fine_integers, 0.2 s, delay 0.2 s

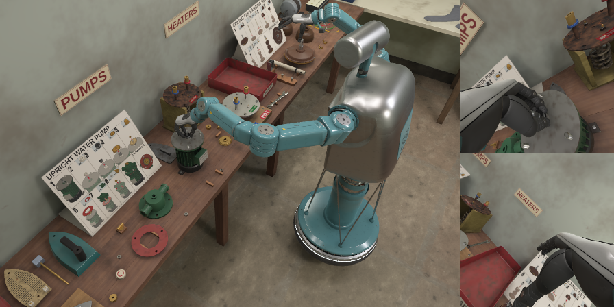R 540 -271 339, 41 9 -91, 89 19 42, 96, tips 15 -12 123, 21 106 124, 4 106 125. L 658 440 183, 1 0 -100, -94 -34 -1, 10, tips 18 -30 124, 26 -50 123, 8 -60 125. Base. Camera -117 1330 1347, 36 -57 -74, -85 -53 0
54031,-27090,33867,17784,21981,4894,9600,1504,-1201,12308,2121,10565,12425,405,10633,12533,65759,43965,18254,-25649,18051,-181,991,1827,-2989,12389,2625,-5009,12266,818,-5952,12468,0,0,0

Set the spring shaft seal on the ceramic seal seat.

54242,-26960,33845,17788,21992,4866,9600,1500,-1198,12309,2123,10560,12426,403,10630,12534,65682,44151,17138,-25721,18110,29,21,1811,-2894,12386,2661,-5030,12270,881,-5961,12473,6,-1,-3
